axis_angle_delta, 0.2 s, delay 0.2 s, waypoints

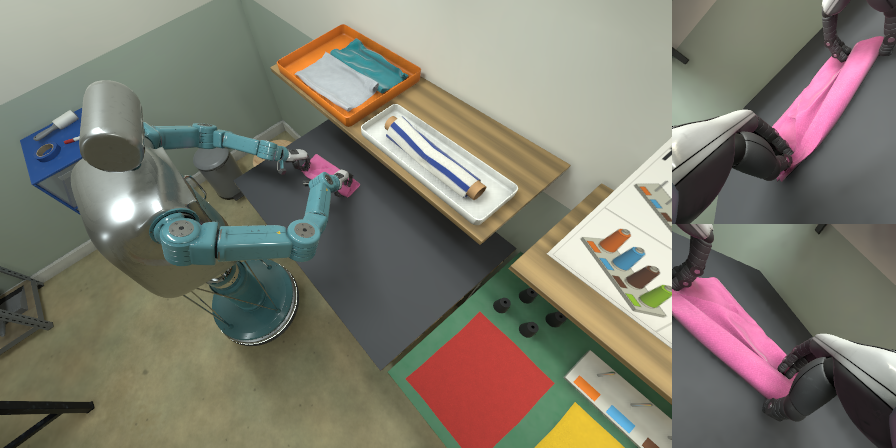R 606 -124 22, 8 3 -100, 94 34 9, 45, tips 15 17 125, 21 76 126, 4 77 125. L 545 79 15, 3 -1 -100, -100 1 -3, 0, tips 14 -49 121, 20 -56 125, 4 -54 124. Base. Camera 230 -808 1073, 21 47 -86, 79 -60 -13

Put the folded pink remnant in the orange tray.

right position: 0.1 0.0 0.0; rotation: 0.24 -0.94 -0.23 0.9; gripper: 1.8; thumb: 0.1 2.2 -0.4; index: -0.1 -1.5 -0.3; middle: 0.1 -0.8 -0.2
left position: -0.1 0.1 -0.5; rotation: 0.96 -0.01 -0.26 0.5; thumb: 0.5 -2.1 -1.1; index: 0.0 2.0 -1.0; middle: 0.1 0.6 -0.3
base: -0.1 0.0 0.0
